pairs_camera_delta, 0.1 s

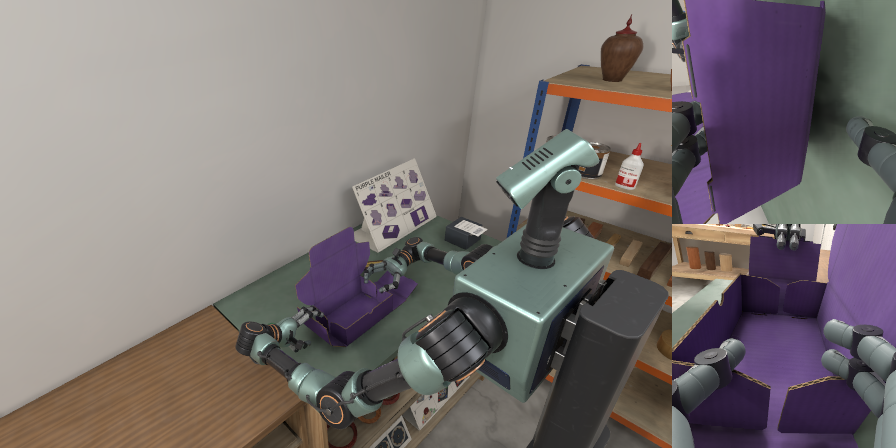R 137 210 1441, -71 49 -50, -70 -46 54, 55, tips 0 -37 146, 12 36 147, -12 35 146. L -74 324 1274, 66 7 75, -30 94 18, 89, tips 0 54 145, 12 -52 146, -12 -53 146. Base. Camera 1008, -4 -86 -51

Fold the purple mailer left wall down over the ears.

R: position x=+3 y=+6 z=+3 rotation rx=-0.4 ry=+0.3 rz=-0.5 grip=+1 thumb thumb_x=+0 thumb_y=-2 thumb_z=+0 index index_x=+0 index_y=+0 index_z=-1 middle middle_x=+0 middle_y=-1 middle_z=+1 | L: position x=+20 y=-20 z=+12 rotation rx=-0.4 ry=-0.5 rz=+0.7 thumb thumb_x=+0 thumb_y=+0 thumb_z=+0 index index_x=+0 index_y=+1 index_z=+0 middle middle_x=+0 middle_y=+0 middle_z=+0 | base forward=+0 left=+0 turn_left=+0.0
